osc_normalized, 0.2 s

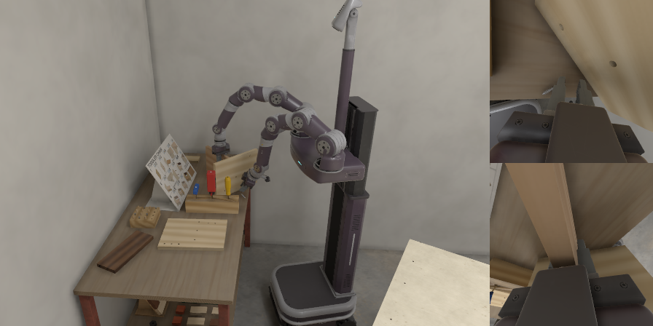R 472 -382 885, -3 6 -100, -86 -50 0, 22. L 377 -224 811, 36 -47 -81, -32 -88 37, 22. Base. Camera 681 1608 1908, -15 -88 -45, -99 17 0

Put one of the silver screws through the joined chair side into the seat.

[0.000, 0.000, 0.000, 0.000, 0.000, 0.000, 1.00, 0.000, 0.000, 0.000, 0.000, 0.000, 0.000, 0.53, 0.000, 0.000, 0.000]
